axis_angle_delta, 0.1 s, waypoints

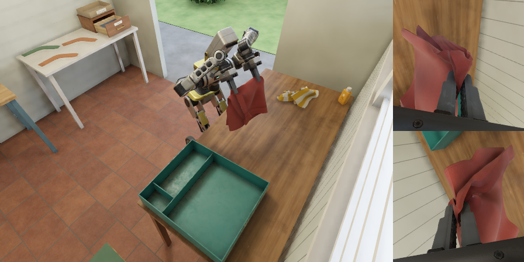R 484 -206 390, 67 -1 -75, -75 0 -67, 8. L 483 -29 389, 66 0 -75, 75 0 66, 8. Base. Camera 1200 -919 1180, -57 35 -74, 57 82 -5

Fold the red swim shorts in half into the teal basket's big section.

right position: -0.2 -0.2 0.1; rotation: -0.74 -0.67 0.09 0.2; gripper: 0.5
left position: -0.1 -0.1 0.1; rotation: 0.28 -0.41 0.87 0.4; gripper: 0.6
base: -7.2 0.5 -7.0
